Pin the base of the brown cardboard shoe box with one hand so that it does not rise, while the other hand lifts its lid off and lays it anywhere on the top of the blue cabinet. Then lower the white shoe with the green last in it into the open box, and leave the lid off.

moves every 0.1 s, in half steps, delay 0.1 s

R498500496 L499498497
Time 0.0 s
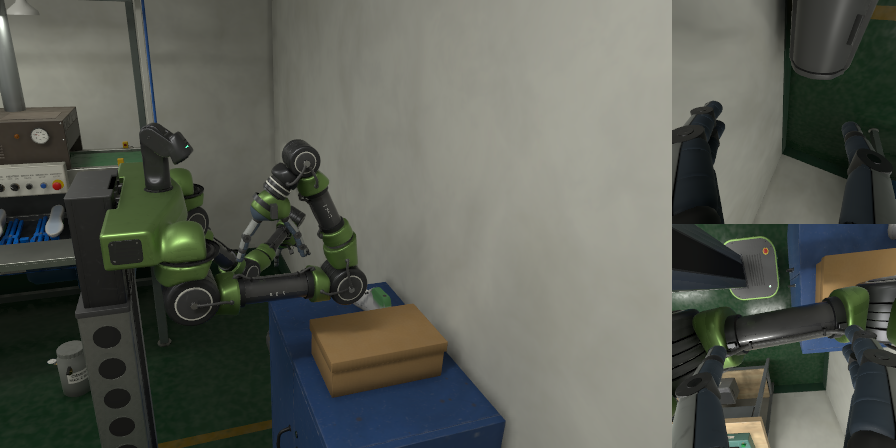C522 R467627519500600500595500531126t500425646i512574647m488574647e509652535 L459740749521588543409534477126t500575645i512426647m488426647e421712659

R501494498498500503500
R507486500497500508500
R517472504494500517500
R530458509490500527500
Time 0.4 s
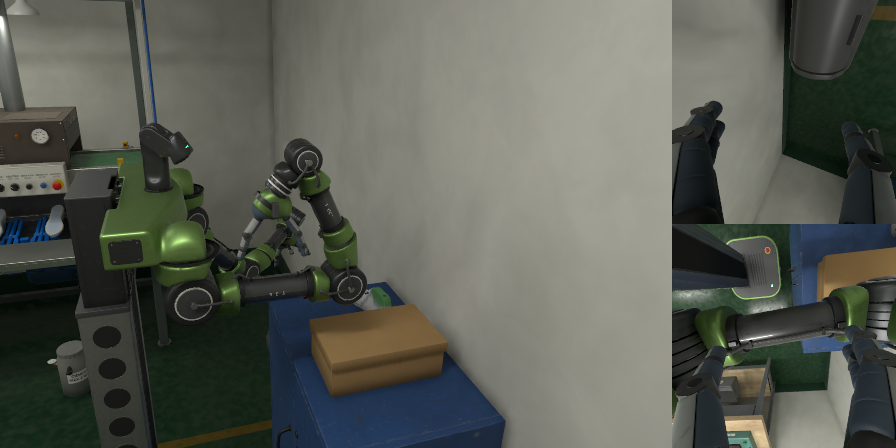C522 R467626519498600499595502531126t500425646i512574647m488574647e509652535 L459740749521588543409533477126t500575645i512426647m488426647e421712659

R541446514486500536500
R550440518483500541500
R554452520484502544500
R551470516488506545500
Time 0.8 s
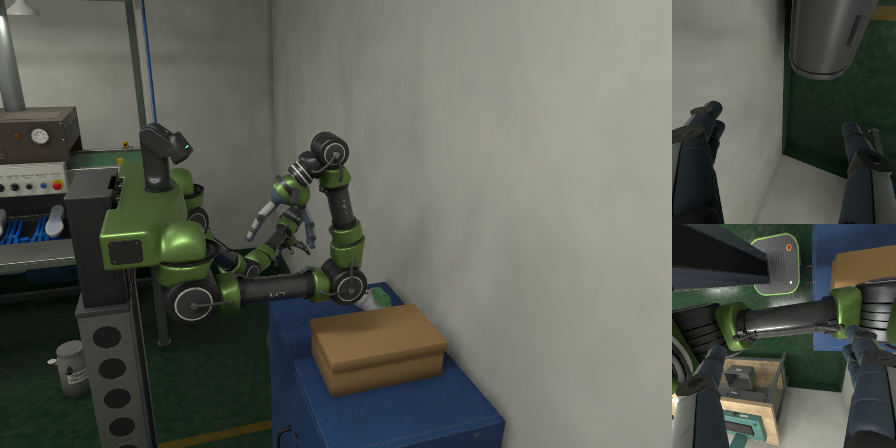C522 R474618522478597491593523530126t500425646i512574647m488574647e509653535 L459740749521588543409533477126t500575645i512426647m488426647e421712659

R540488511492506535500
R524496503495504523500
R507498500498502511500
hold
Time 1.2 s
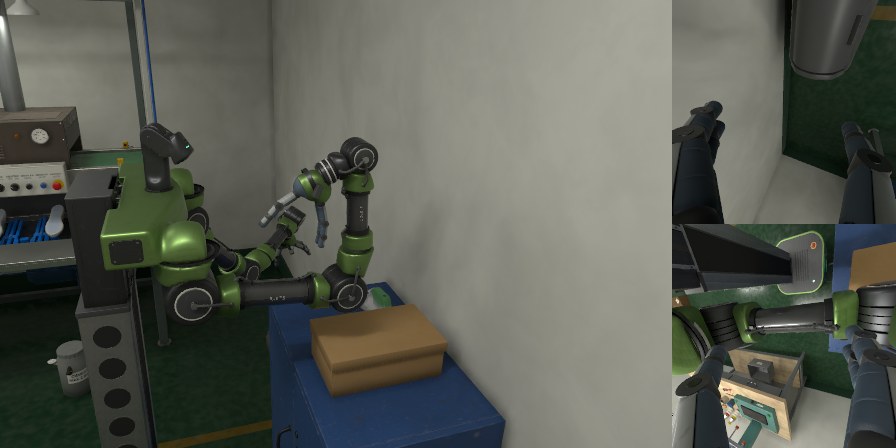C522 R479615524461591487587542526126t500425646i512574647m488574647e509657533 L459740749521588543409533477126t500575645i512426647m488426647e421712659

hold
R499500497
hold
R500498496 L499494497
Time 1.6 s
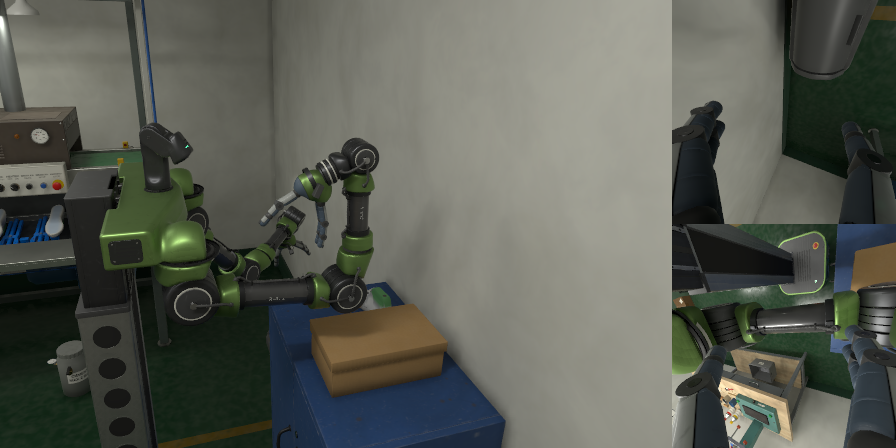C522 R479615524460591487587542525126t500425646i512574647m488574647e509657533 L459740749521588543409533477126t500575645i512426647m488426647e421712659

R498492496e500494500 L499488497e502490501
R498482496e500484500 L498480499e502482501
R497472498e500474500 L498470499e502470501
R498462496e500464500 L497460498e502460501
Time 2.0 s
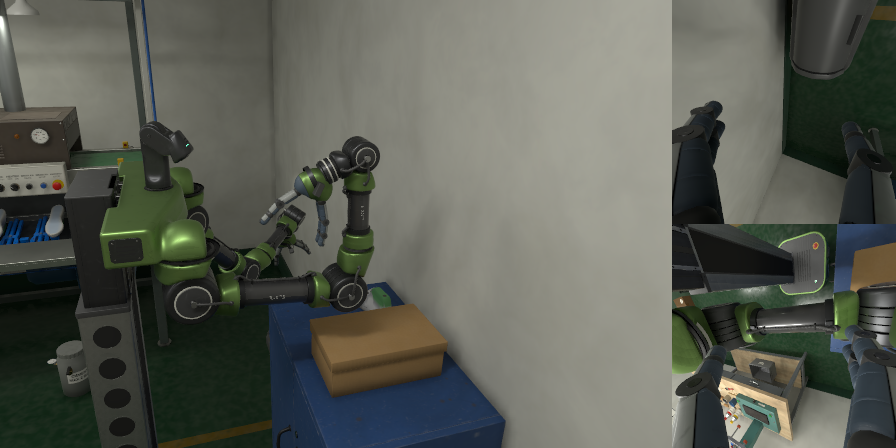C522 R479613524460591487587542525126t500425646i512574647m488574647e509656532 L459739749521588543409533477126t500575645i512426647m488426647e421711659

R498452496e500454500 L498450496e502450501
R498444496e500446500 L499440497e502444501
R498434496e502436501 L499432497e503440502
R498432496e502434501 L499430497e504438505
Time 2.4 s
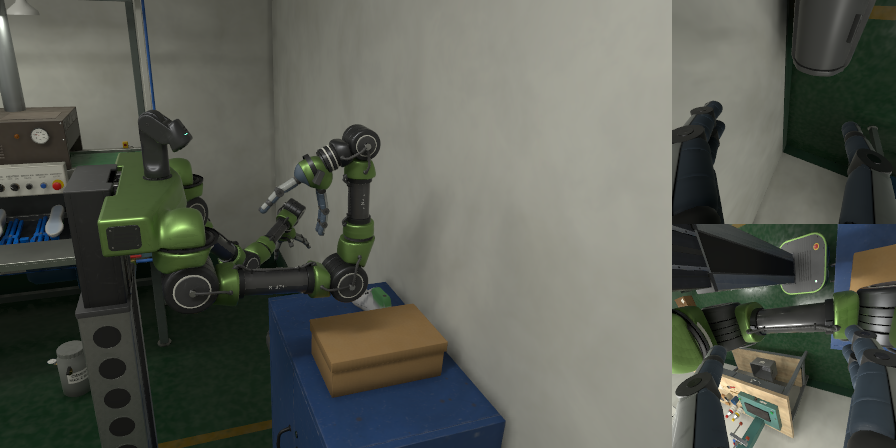C522 R479606524460591487587542525126t500425646i512574647m488574647e509649532 L459731749521588543409533477126t500575645i512426647m488426647e421704659

R498436496e500438500 L498434499e503440502
R498442496e500442500 L498438499e502442501
R498444496e500446500 L498442496e502444501
R498446496e500448500 L498444496e502444501
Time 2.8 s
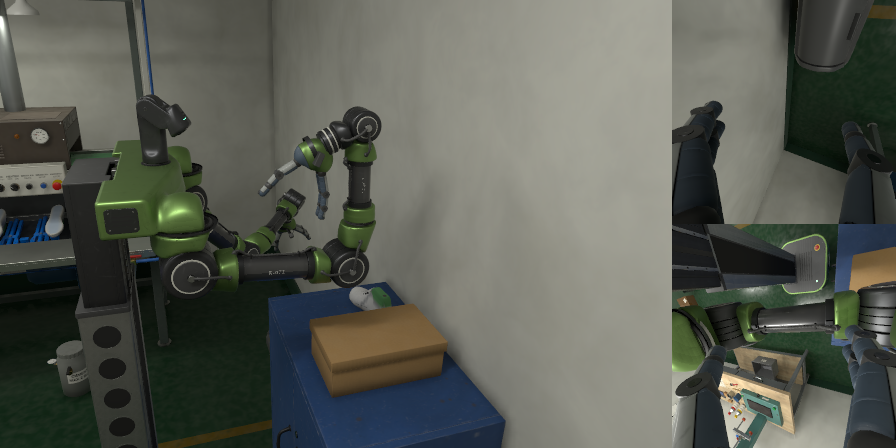C522 R479596524460591487587542525126t500425646i512574647m488574647e509639533 L459721749521588543409534477126t500575645i512426647m488426647e421695659

R498444496e500446500 L498444496e502444501
R498446496e500448500 L499444497e502444501
R498446496e500448500 L499444497e502444501
R498448496e500450500 L499444497e502444501
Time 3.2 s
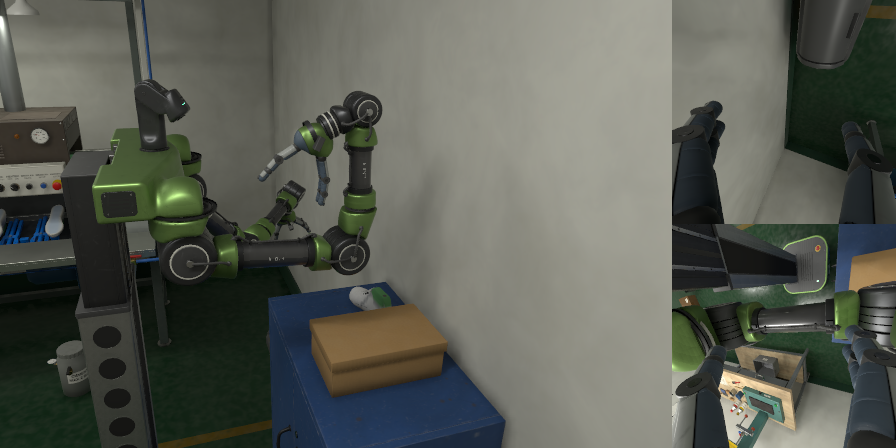C522 R479587524460591487587542525126t500425646i512574647m488574647e509630533 L459712749521588543409533477126t500575645i512426647m488426647e421687659

R498448496e500450500 L499446497e502444501
R498444496e500446500 L498442499e502442501
R498444496e500444500 L498442499e502442501
R498444496e500444500 L497442498e502442501
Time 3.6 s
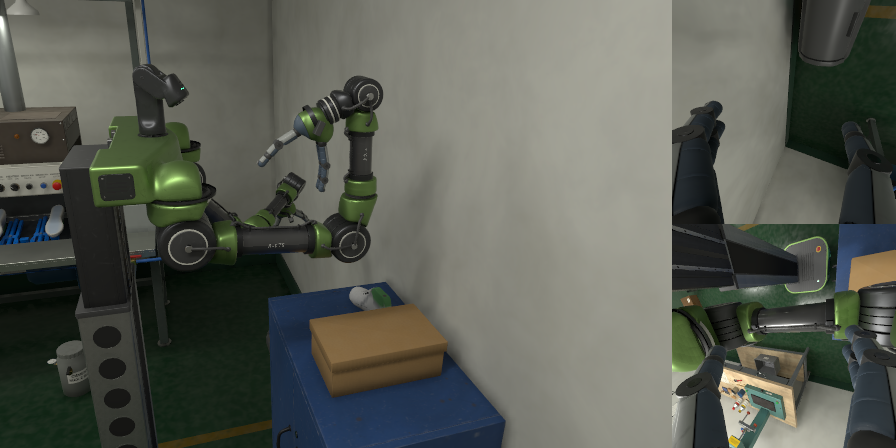C522 R479578524460591487587542525126t500425646i512574647m488574647e509622533 L459704749521588543409533477126t500575645i512426647m488426647e421678659

R498446496e500448500 L498444496e502442501
R498442496e500444500 L498440496e502442501
R498444496e500444500 L499440497e502442501
R498444496e500446500 L499442497e502442501
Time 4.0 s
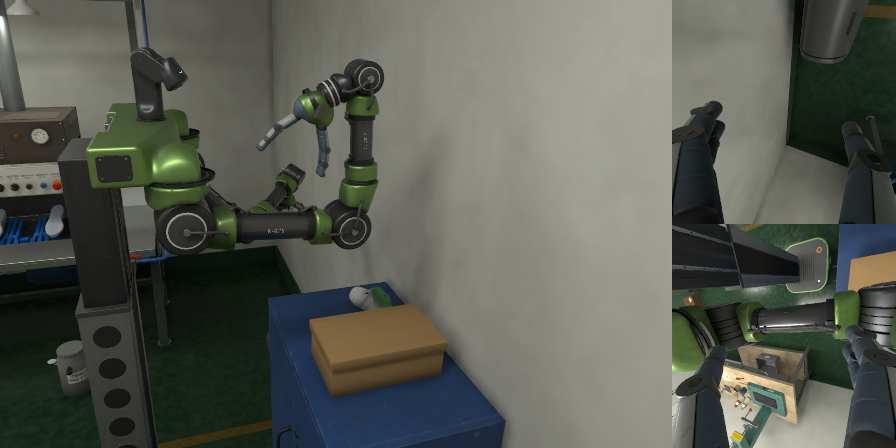C522 R479569524460591487587542525126t500425646i512574647m488574647e509613533 L459695749521588543409533477126t500575645i512426647m488426647e421669659

R498444496e500446500 L499442497e502442501
R498442496e500444500 L499440497e502442501
R498444496e500446500 L498442496e502442501
R498444496e500446500 L498442496e502442501
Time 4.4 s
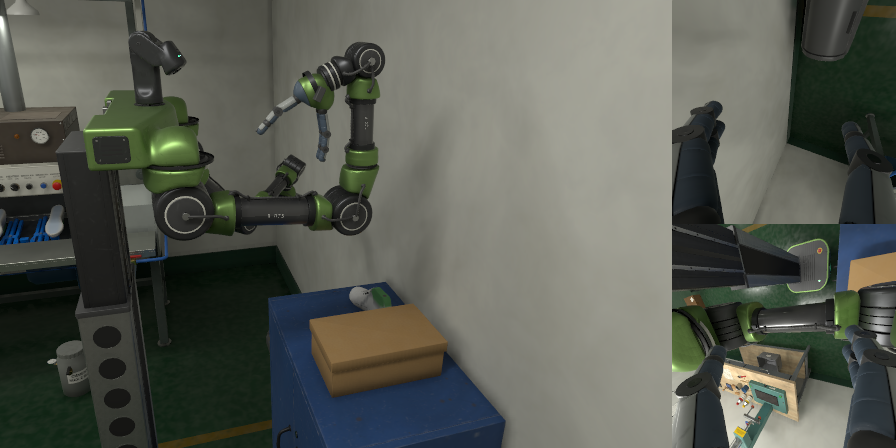C522 R479561524460591487587542525126t500425646i512574647m488574647e509604533 L459686749521588543409533477126t500575645i512426647m488426647e421660659

R498442496e500444500 L498440496e502442501
R498444496e500446500 L499442497e502442501
R498444496e500444500 L498440499e503442502
R498448496e500448500 L498444499e502444501
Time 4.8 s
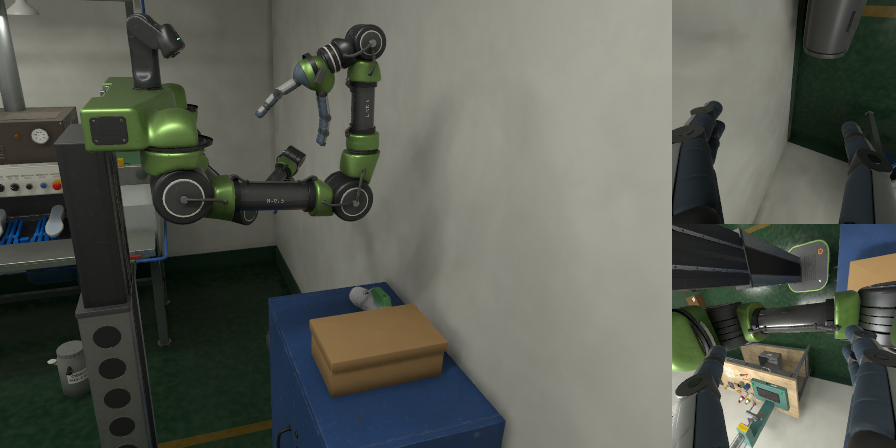C522 R479552524460591487587542525126t500425646i512574647m488574647e509595533 L459677749521588543409533477126t500575645i512426647m488426647e421652659

R498448496e500450500 L499446497e502444501
R498446496e500448500 L498446496e502444501
R498444496e500446500 L498444496e502442501
R498448496e500448500 L498444496e502442501
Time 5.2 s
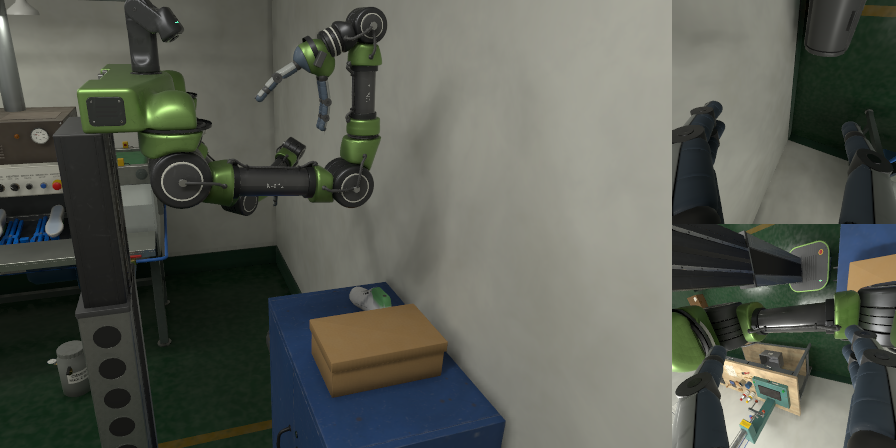C522 R479543524460591487587542525126t500425646i512574647m488574647e509587533 L459669749521588543409533477126t500575645i512426647m488426647e421643659

R498454496e498456499 L498450496e501444498
R498464496e498464499 L498460496e501452498
R498472496 L499472497e501464498
L499482497
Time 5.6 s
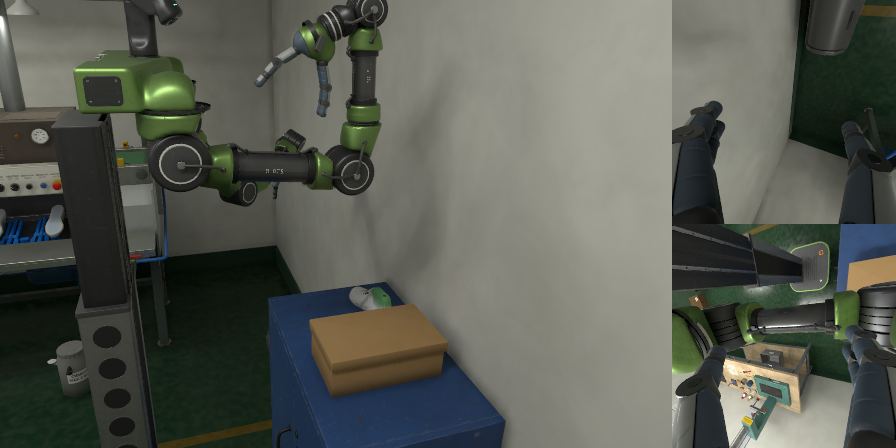C522 R479536524460591487587542525126t500425646i512574647m488574647e509579533 L459662749521588543409533477126t500575645i512426647m488426647e421635659

hold
hold
hold
R505516496501508513500t500506500i500494500m500494500 L503498492501502498500t500493500i500507500m500507500
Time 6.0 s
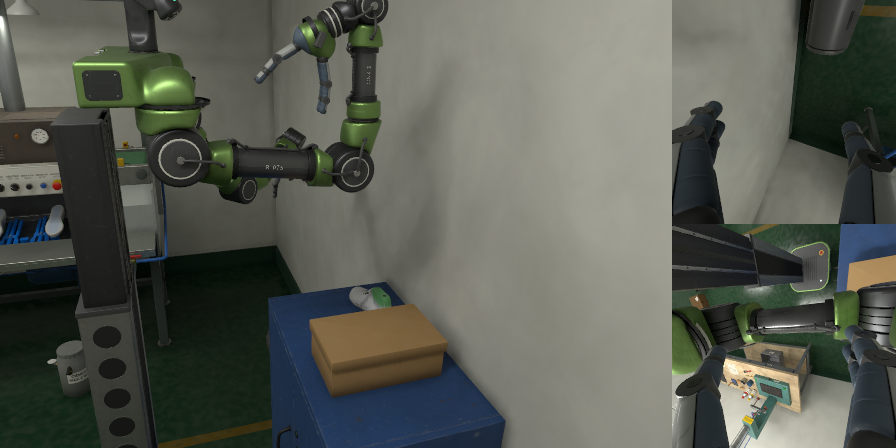C522 R479535525460591487587542525126t500425646i512574647m488574647e509577533 L459661749521588543409533477126t500575645i512426647m488426647e421632659

R510536495503516525500t500512500i500488500m500488500 L509502487499506497500t500488500i500512500m500512500
R516556494504526534500i500489500m500489500 L521510475499510494500t500488500i500512500m500512500
R519566493505530537500t500511499i500490499m500490499 L532518466495514492500t500489500i500511500m500511500
R519570493505534537500t500511500i500489500m500489500 L544530454495520490500t500489500i500511500m500511500
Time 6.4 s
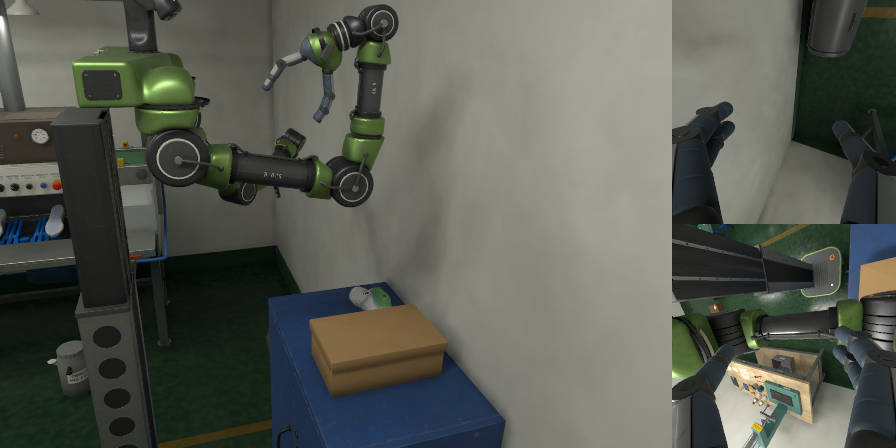C522 R481541525448585492583553518109t500436646i512562647m488562647e509585528 L461662747524588542409535480108t500563646i512438647m488438647e421633658

R518568495504536534500t500511500i500489500m500489500 L550538444493524486500t500489500i500511500m500511500
R517566496504538534500t500504500i500499500m500499500 L554540437491526485500t500489500i500511500m500511500
R517564496504540531500t500508500i500495500m500495500 L555542433491528485500t500489500i500511500m500511500
R518564495502542530500t500503500i500497500m500497500 L554540430491528485500t500489500i500511500m500511500
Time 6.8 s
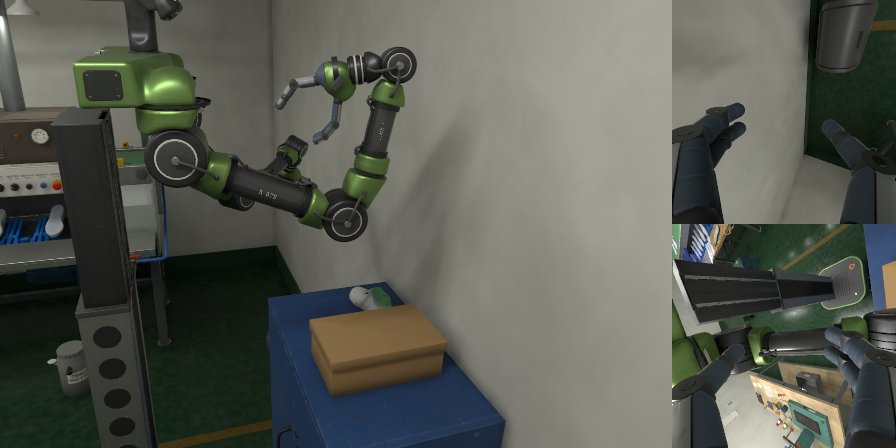C522 R484551525432573506573568504090t500447646i512553647m488553647e506601517 L470668739535587535409541489082t500550646i512451647m488451647e420637653

R521564492501542529500t500504500 L556538427491530485500t500489500i500511500m500511500
R523564491501542529500t500501500i500499500m500499500 L553536425489528484500t500489500i500512500m500512500
R525564490501542529500t500512499i500492500m500492500 L552534422488528485500t500488500i500512500m500512500
R525564490500542526500t500501500i500497500m500497500 L549532420488528485500t500497499i500503499m500503499
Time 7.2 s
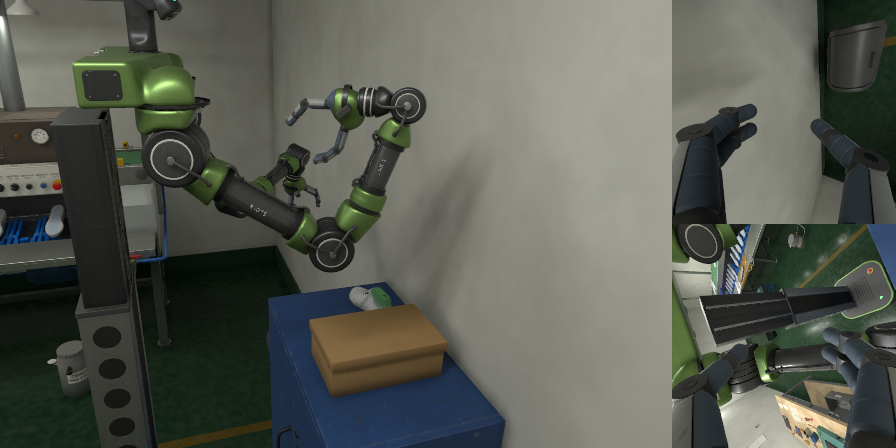C522 R487561525424561522560579489082t500451646i512550647m488550647e500615507 L479674728547585524412548501056t500537646i512464647m488464647e419640647

R525564490498544525500t500508500i500493500m500493500 L547530419488530485500t500487497i500509498m500509498
R525564490498544525500t500495500i500501500m500501500 L544528417487530487500t500497500i500502500m500502500
R526564488497544527500 L543526414487530487500t500488498i500509499m500509499
R528566487495544526500t500495500 L542524413485530486500t500501501i500501501m500501501
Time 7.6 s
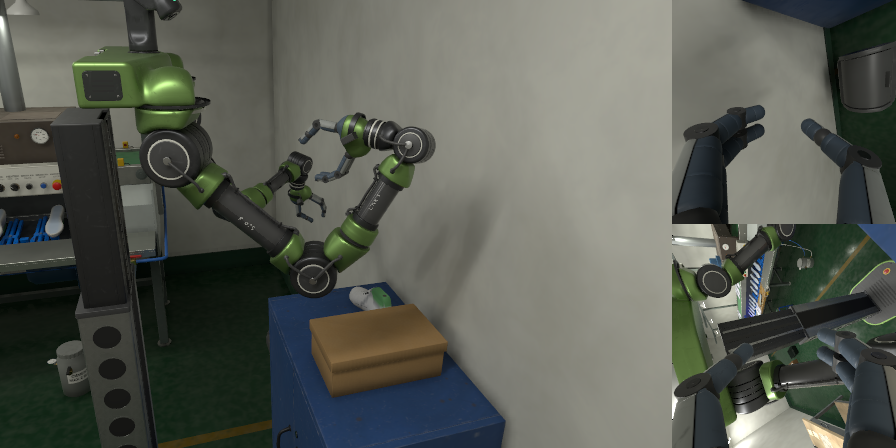C522 R492571524424550540544586476073t500455646i512545647m488545647e492627498 L487679715556582510417555511039t500528645i512471646m488471646e418644642

R528568487495544526500 L540522412484530488500t500502501
R527568484494544525500 L540520412484530488500
R527570484493542526500 L537518409486530489500
R526570481493542526500 L537516409486530489500
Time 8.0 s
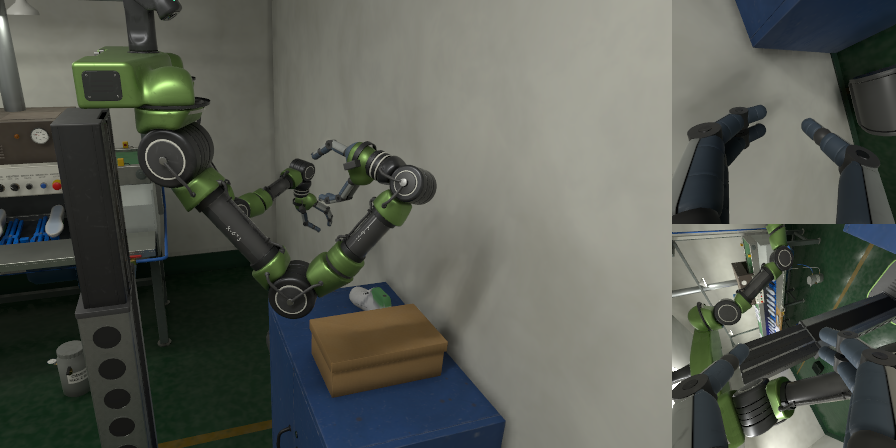C522 R497582522429541557524591465078t500452646i512547647m488547647e482636492 L494683701562579494424561520039t500528646i512473647m488473647e417646638

R527574480493542526500 L535516408485530490500
R526576478493542526500 L532514409485532490500
R524578477492542528500 L532512409485532493500
R522578476492542528500 L532512409485532493500
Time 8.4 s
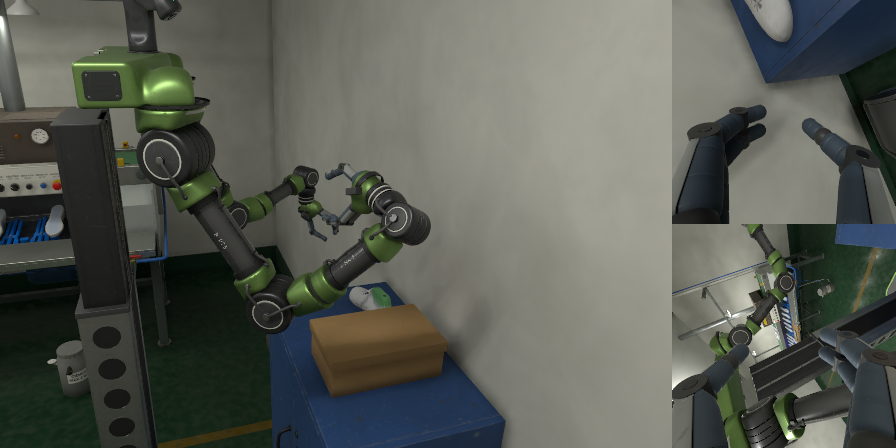C522 R502593520438533571501591458078t500452646i512547647m488547647e471643488 L500686686563574477431567527039t500529646i512473647m488473647e417647634

R521580475491542530500 L532512406485532493500
R522582474491540530500 L532512406487532491500
R519584474491540530500 L530510405487532491500
R516586472491540530500 L530510405487532491500
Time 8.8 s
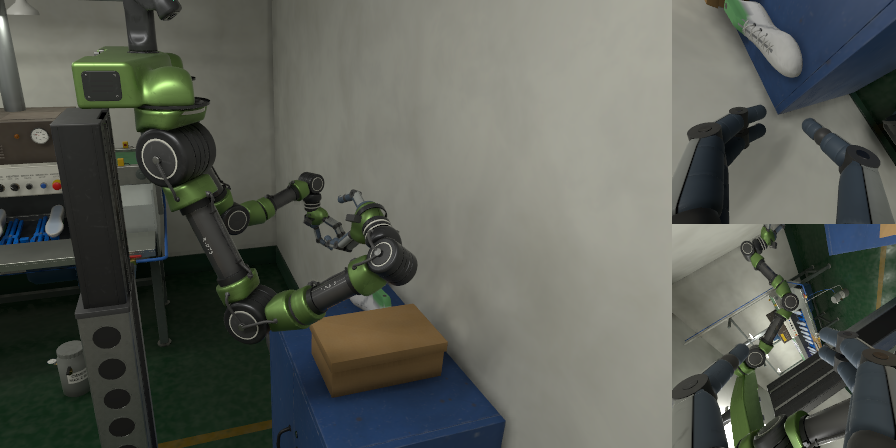C522 R506606516450528582477587457078t500452646i512547647m488547647e460649486 L506688671561569461439572533039t500529646i512473647m488473647e418648631

R513588473492540531500 L529510407487532491500
R511592472491538532500 L530512405488530492500
R508594472491538532500 L528512404488530492500
R506596473491536532500 L528512404488528492500
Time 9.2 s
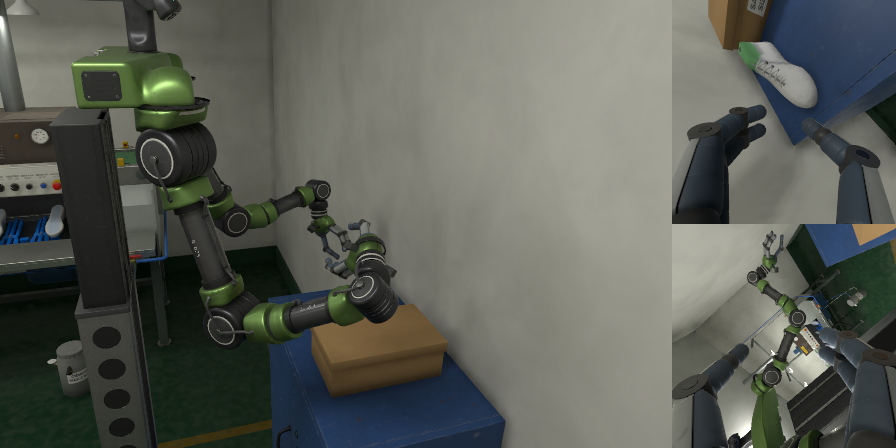C522 R509620512464524590453579460078t500452646i512547647m488547647e449653487 L511689655555564447448577538039t500529646i512473647m488473647e420648628

R504596472491536532500 L525512405489528491500
R500598474490536534500 L525512405489528491500
R499600476490536534500 L524512404489526491500
R496602476492536535500 L522512403489526491500
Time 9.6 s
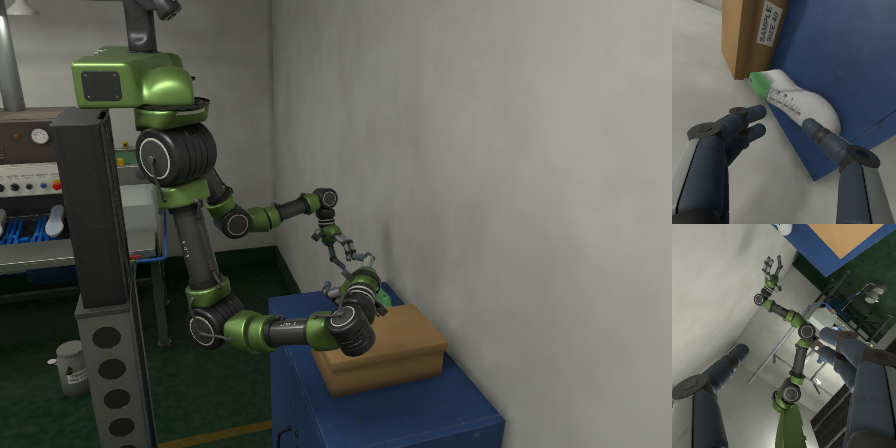C522 R511636508478523595433567468078t500452646i512547647m488547647e439655490 L516691640549558435458581541039t500529646i512473647m488473647e421649625

R493604477492536535500 L519514403490524489500
R490606479491534537500 L518514402490524489500
R486606481491534537500 L515516403492522490500
R484608485491534537500 L513514402492522490500
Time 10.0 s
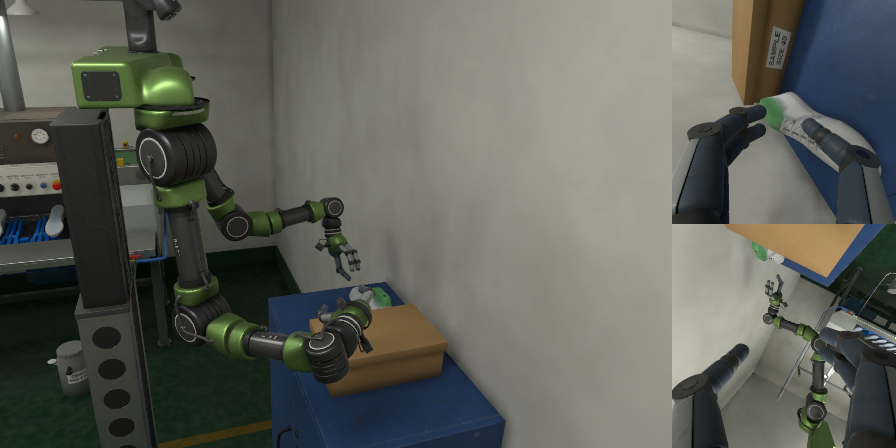C522 R510653504492525597416550480078t500452646i512547647m488547647e429657494 L519694624542552426468585541039t500529646i512473647m488473647e423649621

R481612485491534537500 L510516399490520489500
R479614489491534537500 L507516400490520489500
R478616490491534537500 L504516401489518491500
R477618495489534536500 L503516402489518491500
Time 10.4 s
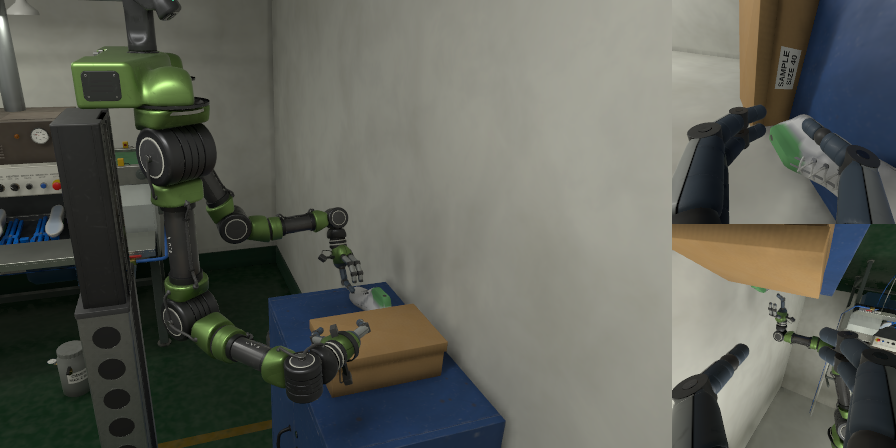C522 R508671502505529596405531495078t500452646i512547647m488547647e421657500 L521696608536546419478589540039t500529646i512473647m488473647e424649617

R476620497488534537500 L503516407491516492500
R478622500485534535500 L500514419491514492500
R480622501483534534500 L498512432493512493500
R483616504482532529500 L496508450494508494500
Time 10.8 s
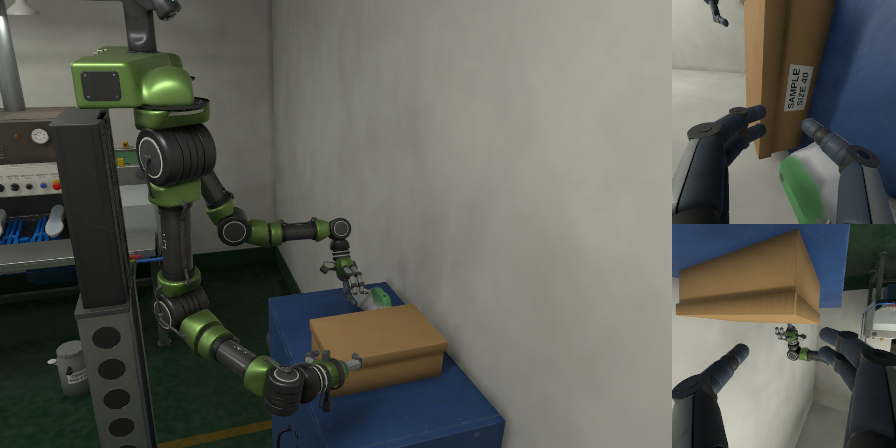C522 R505690501516537592402512512078t500452646i512547647m488547647e414657505 L522699594531540414485592537039t500529646i512473647m488473647e424649614

R488604504482528524500 L497506465
R493580503484522518500
R497554501488516511500
R499530502
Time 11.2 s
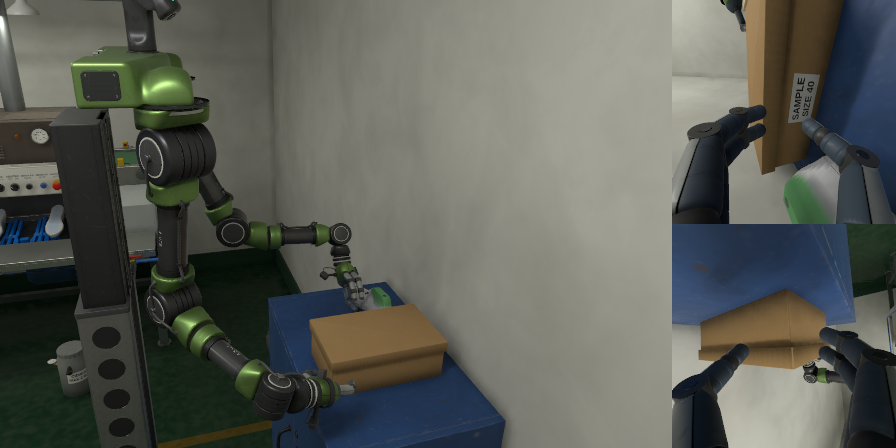C522 R504706501524547585403501526078t500452646i512547647m488547647e409656509 L522700588529538412488593536039t500529646i512473647m488473647e424650612

L498498499
hold
hold
hold
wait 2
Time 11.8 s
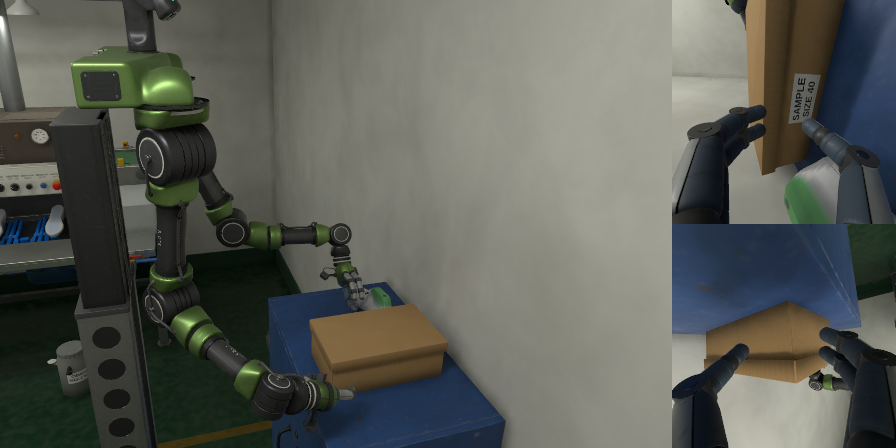C522 R504709501525550583404500529078t500452646i512547647m488547647e407656510 L522700588529538412488593536039t500529646i512473647m488473647e424650612

L497498501
R496498500 L496496500
hold
hold
L497498501
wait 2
R504508527499502502500t500505500i500495500m500495500 L501500491501502498500
R510518551 L504500479
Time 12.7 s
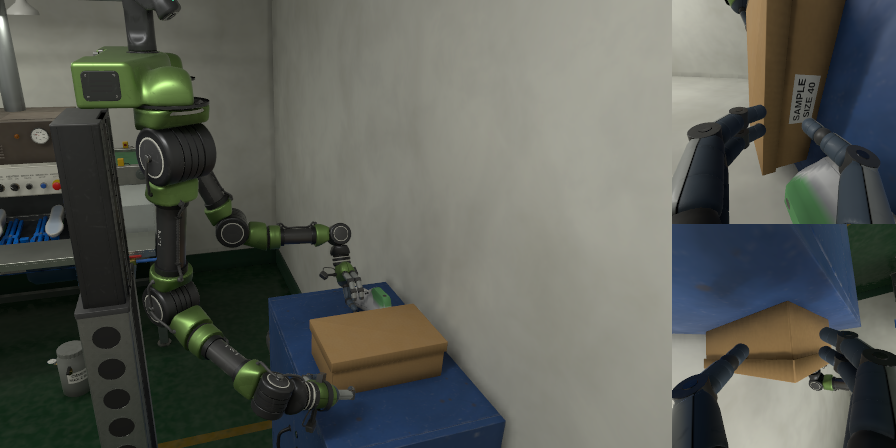C522 R504709501525550583404500529078t500452646i512547647m488547647e407655510 L522699588529538412488593536039t500529646i512473647m488473647e424650612

R513522565 L508500465
R512522562500502500500t500505500i500495500m500495500 L511500457498502499500
R508516550t500501500i500499500m500499500 L510500459
R507510538t500501500i500499500m500499500 L507500467
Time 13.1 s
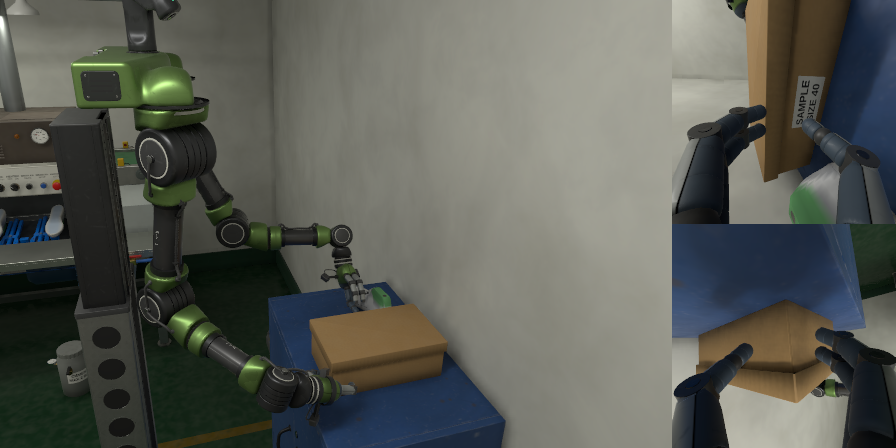C522 R506712510525550583404500529068t500457646i512542647m488542647e404655509 L523700584528538412489593536039t500529646i512473647m488473647e425650611

R505504522t500501500i500499500m500499500 L504500479
hold
R500500504
Rt500501500
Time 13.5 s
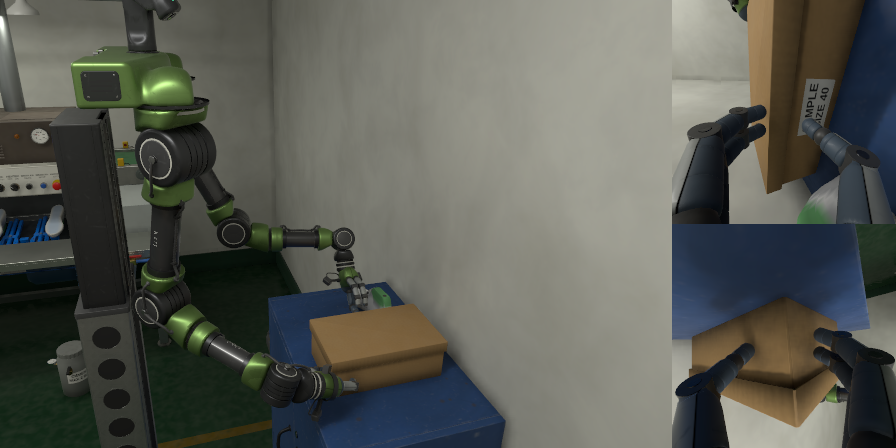C522 R507713515526550583405500530065t500458646i512540647m488540647e402655508 L524700579528537412489593536039t500529646i512473647m488473647e426649609

hold
Rt500501500
Ri500499500m500499500 L499498497
L502498482
Rt500501500 L508498465
L510498459
